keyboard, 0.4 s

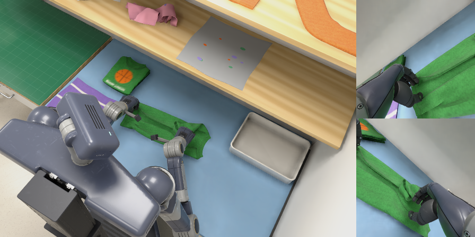R 91 1362 703, 6 99 15, 39 -16 91, 27, tips 15 26 125, 21 68 126, 4 68 125, -13 68 122, -28 70 109. L -142 1384 868, 6 99 12, -38 13 -91, 27, tips 15 -26 124, 21 -67 125, 4 -68 125, -12 -68 122, -28 -70 110. Base. Camera 2224, 5 86 52, 100 -6 0

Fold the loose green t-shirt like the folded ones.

R> d4 r23 s3 k3 j1 x1 L> a3 r24 s12 k3 j1
